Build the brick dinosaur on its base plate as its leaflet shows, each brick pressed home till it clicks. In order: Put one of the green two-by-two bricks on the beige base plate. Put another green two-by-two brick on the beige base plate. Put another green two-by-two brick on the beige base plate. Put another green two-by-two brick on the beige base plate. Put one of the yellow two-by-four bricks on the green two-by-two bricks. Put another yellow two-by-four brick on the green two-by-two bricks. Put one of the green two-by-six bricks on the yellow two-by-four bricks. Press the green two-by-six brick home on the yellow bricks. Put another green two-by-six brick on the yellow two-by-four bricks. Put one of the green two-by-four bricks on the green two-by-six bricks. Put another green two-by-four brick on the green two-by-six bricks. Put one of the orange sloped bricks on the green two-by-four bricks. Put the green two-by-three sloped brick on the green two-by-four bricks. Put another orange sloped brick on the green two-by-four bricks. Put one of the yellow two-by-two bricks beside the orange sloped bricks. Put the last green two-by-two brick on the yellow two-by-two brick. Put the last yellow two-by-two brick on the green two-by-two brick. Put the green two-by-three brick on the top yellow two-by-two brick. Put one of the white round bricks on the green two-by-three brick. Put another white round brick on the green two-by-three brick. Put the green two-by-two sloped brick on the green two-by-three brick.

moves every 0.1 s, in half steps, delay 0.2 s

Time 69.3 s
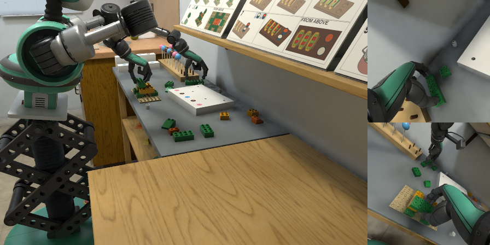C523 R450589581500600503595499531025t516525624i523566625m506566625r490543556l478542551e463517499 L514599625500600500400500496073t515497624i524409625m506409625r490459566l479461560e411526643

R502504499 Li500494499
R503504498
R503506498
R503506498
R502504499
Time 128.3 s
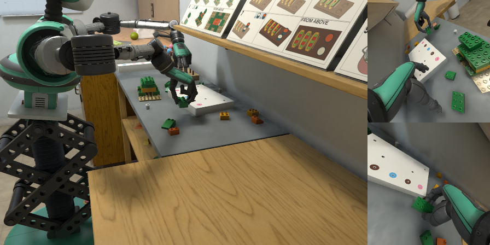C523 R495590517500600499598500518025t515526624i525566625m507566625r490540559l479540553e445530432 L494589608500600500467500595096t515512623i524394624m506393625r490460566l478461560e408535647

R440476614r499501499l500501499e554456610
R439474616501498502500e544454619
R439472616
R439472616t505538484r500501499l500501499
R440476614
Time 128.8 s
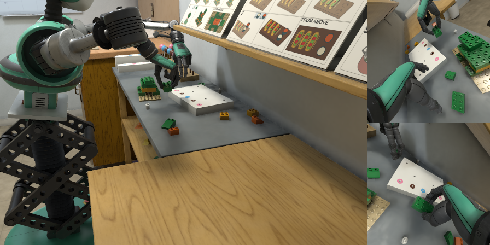C523 R480584546501600500598500518025t515526624i525566625m508566625r490542557l479541552e460519458 L494589608500600500467500595096t515512623i524394624m506393625r490460566l478461560e408535647

R440478614
R439484616
R439492613e481490626
R447504598
R458512579
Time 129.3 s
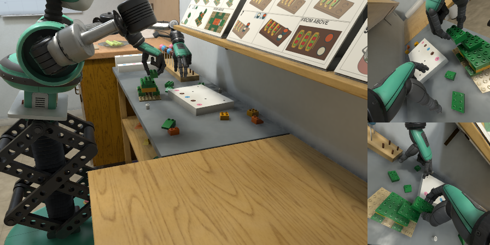C523 R465578576500600499598500518025t516526624i525566625m508566625r490542556l478542551e463514491 L494589608500600500467500595096t515512623i524394624m506393625r490460566l478461560e408535647

R472522549
R486528526t506539483r500501500
R495528508
R498524501
R499514498
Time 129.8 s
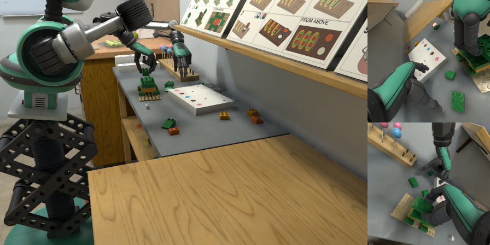C523 R455582593500600499598500518025t516526624i525566625m508566625r490543556l478542551e458515511 L494589608500600500467500595096t515512623i524394624m506393625r490460566l478461560e408535647

hold
R500500500
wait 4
R504496495502496499500
R506494491502494499500
hold
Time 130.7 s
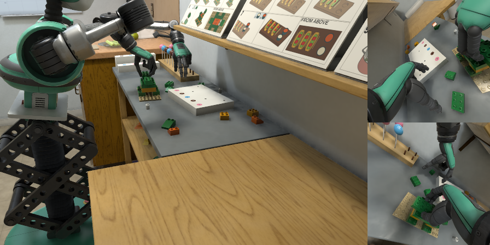C523 R455585594500600500598500518025t517525624i525566625m508565625r490543556l478542551e459517512 L494589608500600500467500595096t515512623i524394624m506393625r490460566l478461560e408535647

hold
R501502497
hold
R503504498
R503504498
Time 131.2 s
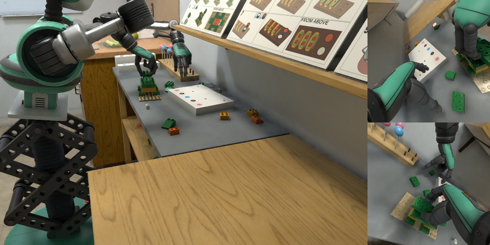C523 R456585592501600500598499521025t517525624i525566625m508565625r490543556l478542551e460516509 L494589608500600500467500595096t515512623i524394624m506393625r490460566l478461560e408535647

R503506498
R502504499
R502504499
R502504499
R500504500
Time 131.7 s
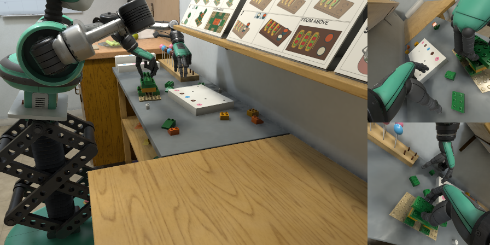C523 R457586592500600500598499521025t517525624i525566625m508565625r490543556l478542551e460517509 L494589608500600500467500595096t515512623i524394624m506393625r490460566l478461560e408535647

R498506501
R498508501
R498510501
R498516501
R498524501
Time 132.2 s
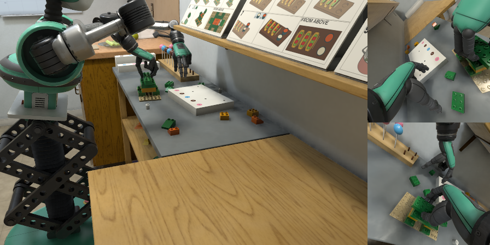C523 R457586592501600501598499521025t517525624i525566625m508565625r490543556l478542551e460517509 L494589608500600500467500595096t515512623i524394624m506393625r490460566l478461560e408535647

R498528501
R498526501t503539483
hold
hold
hold
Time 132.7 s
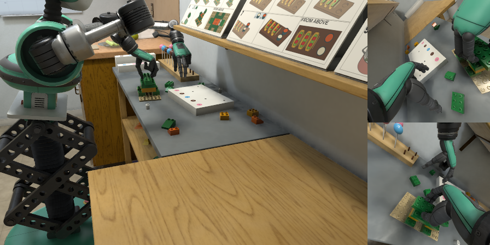C523 R457587592501600501598499521025t516525624i525566625m508565625r490543556l478542551e460518510 L494589608500600500467500595096t515512623i524394624m506393625r490460566l478461560e408535647

Re513540501
Re522572498
Re524590497
Re518592498
R497524502500498500500e512594500
Re506594501
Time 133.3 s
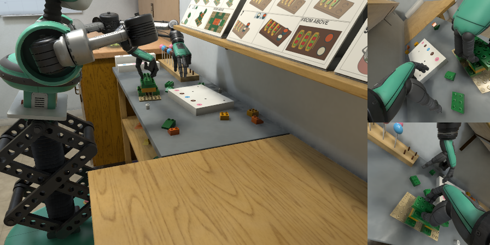C523 R457588592501600501598499521025t516525624i525565625m508565625r490543556l478542551e463527509 L494589608500600500467500595096t515512623i524394624m506393625r490460566l478461560e408535647

R497522502e499594503
Re494592506
Re493568504
R498522501
hold
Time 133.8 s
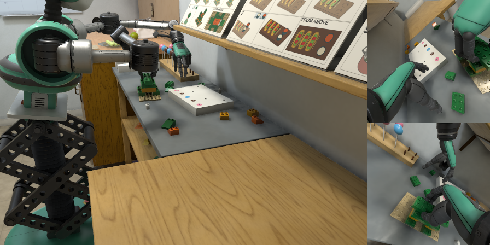C523 R457588592501600502598498521025t516525624i525566625m508565625r490543556l478542551e465548508 L494589608500600500467500595096t515512623i524394624m506393625r490460566l478461560e408535647

hold
hold
R498514501t501523493i498489497m499489496
R498506501t500502500i500499500m500499500e499488503
R498500501t500499500i500501500m500501500e501478502
R498496501t500499500i500501500m500501500e501476502
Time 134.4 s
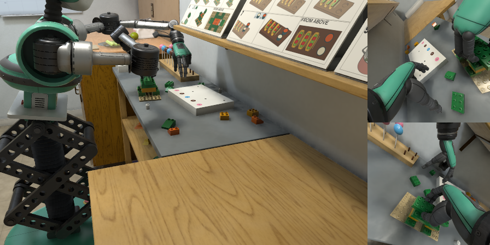C523 R457588592501600501598499521026t516525624i524566625m508566625r490543556l478542551e464552508 L494589608500600500467500595096t515512623i524394624m506393625r490460566l478461560e408535647

Rt500499500i500502500m500502500e501486502
R498492501500500500500t500498500i500502500m500502500
R500474500t500493500i500508500m500508500r500499502l500499501e502466499
R507456493499502498500t499489500i500513500m499512500r500498506l500498505e503432493
R539458465500510496500t499492500i499510500r500499504l500499504e508410461
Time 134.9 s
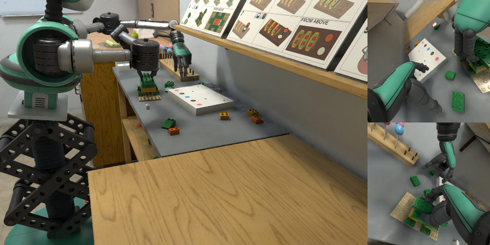C523 R457587592501600501598499521032t516522624i525569625m508569625r490543556l478542551e465548509 L494589608500600500467500595096t515512623i524394624m506393625r490460566l478461560e408535647

R572476435500518493500r500497504l500500504e513434432
R593492416502524492500r500498504l501499504
R598506413501526490500l501499504
R598512413501526490500l501499503
R598516416500524488500t500501500r500500502
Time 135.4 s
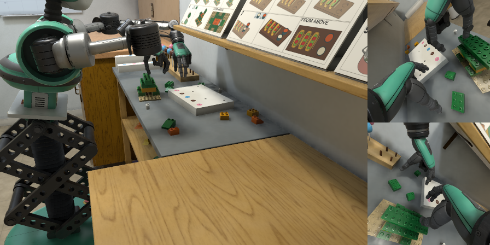C523 R472580579506600501599494508053t515513624i524580625m507580625r490539563l478540557e467533497 L494589608500600500467500595096t515512623i524394624m506393625r490460566l478461560e408535647

R595518415498524489500l500500501
R597518414498524489500r500501501
R597518414498526489500
R598520416498526489500
R596520417498524489500
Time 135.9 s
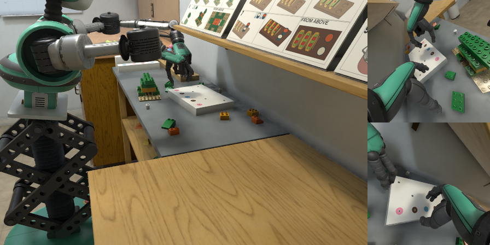C523 R497584557515599498598485487052t515513624i524580625m507580625r490540566l479539560e468534478 L494589608500600500467500595096t515512623i524394624m506393625r490460566l478461560e408535647

R595518415496524491500
R595518415495524489500
R598518416495526489500
R598518416496526491500
R598518416497524492500
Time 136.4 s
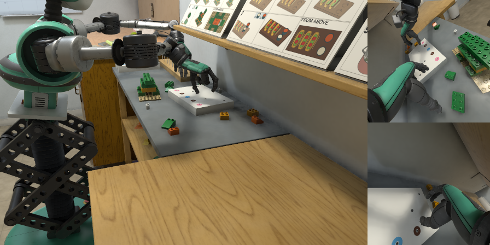C523 R522589535522597491591476466052t515513624i524580625m507580625r490540566l479539560e466537467 L494589608500600500467500595096t515512623i524394624m506393625r490460566l478461560e408535647

R598518416498524494500
R598518416501524497500
R597518418504524507500
R594514421509524513500
R578512436513520516500
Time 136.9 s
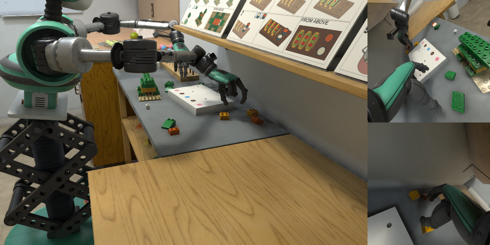C523 R547593513523596485581473448052t515513624i524580625m507580625r490540566l479539560e466540464 L494589608500600500467500595096t515512623i524394624m506393625r490460566l478461560e408535647

R556508454512514511500
R533506474509506511500
R517504486507504507500
R507502496505502504500
hold
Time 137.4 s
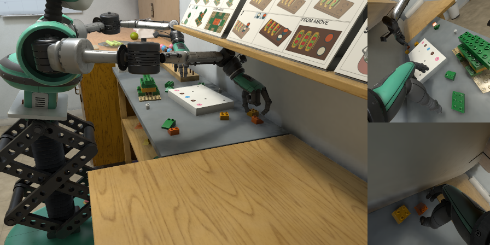C523 R562596500509599492576488436052t515513624i524580625m507580625r490540566l479539560e468542471 L494589608500600500467500595096t515512623i524394624m506393625r490460566l478461560e408535647

hold
hold
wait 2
Re502522499
Re499536498
Re497542499
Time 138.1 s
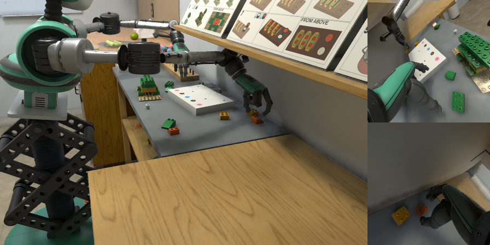C523 R562597500508599493575489435052t515513624i524580625m507580625r490540566l479539560e468543472 L494589608500600500467500595096t515512623i524394624m506393625r490460566l478461560e408535647

R500500500e497536502
Re496538505
Re497536507
Re495536508
Re495536510
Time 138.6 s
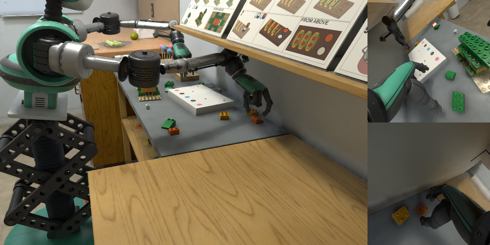C523 R562596500508599493575489435052t515513624i524580625m507580625r490540566l479539560e467552473 L494589608500600500467500595096t515512623i524394624m506393625r490460566l478461560e408535647

Re494532513
hold
hold
hold
hold
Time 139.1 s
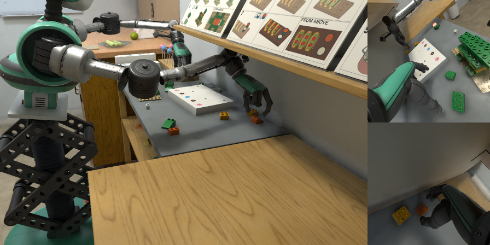C523 R562597500508599493576490435052t515513624i524580625m507580625r490540566l479539560e466560475 L494589608500600500467500595096t515512623i524394624m506393625r490460566l478461560e408535647

R498498501501500502500
R487498509503500505500
R478500517508500509500e502492492
R474500522509500511500e502486489
R477500520509500511500e502484492
R484506513e502490496
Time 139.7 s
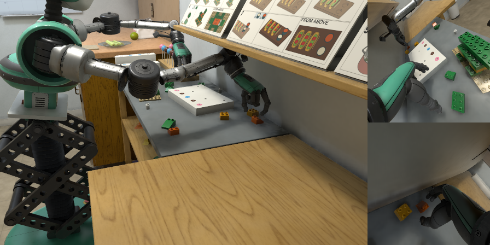C523 R560597502505600496576493435052t515513624i524580625m507580625r490540566l479539560e466559474 L494589608500600500467500595096t515512623i524394624m506393625r490460566l478461560e408535647

R493510504502500503500e501494497
R498514501e502496499
R500514500e501498497
R498510497
R494506494
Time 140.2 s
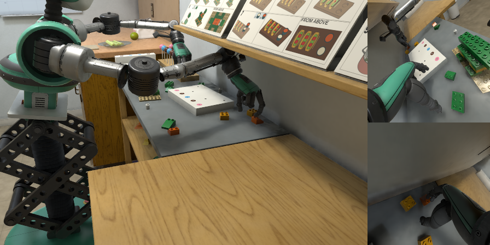C523 R556599505500600500576500435052t515513624i524580625m507580625r490540566l479539560e466557473 L494589608500600500467500595096t515512623i524394624m506393625r490460566l478461560e408535647

R487506484
R483502473
R476502466
R476502466m499502501
R479500471
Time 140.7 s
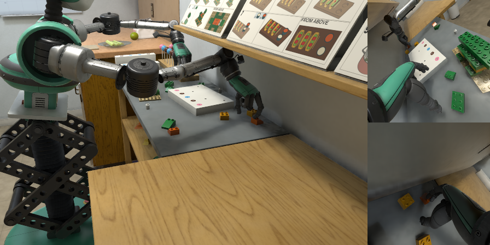C523 R554600502500600500576499435052t515513624i524581625m507580625r490540566l479539560e465557468 L494589608500600500467500595096t515512623i524394624m506393625r490460566l478461560e408535647

R484500479
R491498489
R497492495
R499484498i500499500
R500476500498500497500m500499500
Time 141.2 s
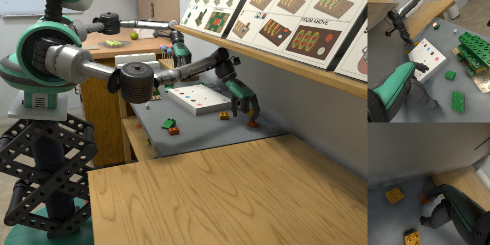C523 R550600496500600500576500435052t515513624i524581625m506581626r490540566l479539560e463558460 L494589608500600500467500595096t515512623i524394624m506393625r490460566l478461560e408535647

R498478504484500482500
R496488505472504468500e500490496
R506498498477524475500e511478521
R520500487492544491500m501500499e524468556
R527502483502554503500e529468581
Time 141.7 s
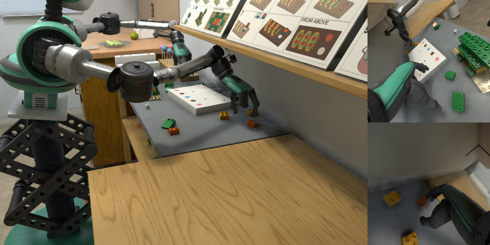C523 R550596496511599490574485435052t515513624i524580625m506580626r490540566l479539560e463556459 L494589608500600500467500595096t515512623i524394624m506393625r490460566l478461560e408535647

R527500483508554505500e522468590
R521498484508544505500e514478581
R514498489508532505500
R507504493507518503500
R504502495508510502500
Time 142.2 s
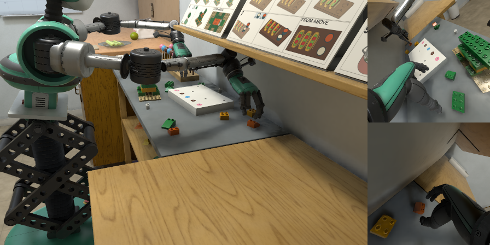C523 R555596492507599486542484411052t515513624i524580625m507580625r490540566l479539560e468549477 L494589608500600500467500595096t515512623i524394624m506393625r490460566l478461560e408535647

R502502496
hold
hold
hold
R500500500500492500500
